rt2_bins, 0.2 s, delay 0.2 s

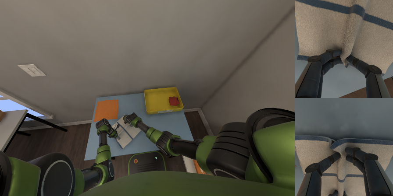R 464 118 801, -1 -1 -100, -67 -74 2, 11, tips 0 -17 144, 12 11 145, -12 11 146. L 359 253 800, 1 1 -100, -67 -74 -2, 10, tips 0 14 142, 12 -14 145, -12 -12 145. Base. Head -8 56. Camera 102 -9 1779, 55 -8 -83, -14 -99 0

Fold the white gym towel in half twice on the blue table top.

0 128 128 130 128 128 128 255 128 129 127 128 127 128 128 128 128 128 128 130 128 128 128 255 128 128 128 128 128 128 128 128 128 128 128 128 128 128
